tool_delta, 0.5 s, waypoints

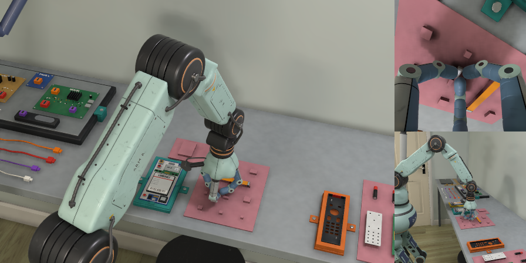R 101 1130 1123, 0 100 0, 30 0 95, 9, tips 0 -13 132, 11 6 132, -11 6 133. Base. Camera 1989, 3 63 77, 100 -4 0

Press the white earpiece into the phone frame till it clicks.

R519508472500500500491t500510493i486492489m515492488
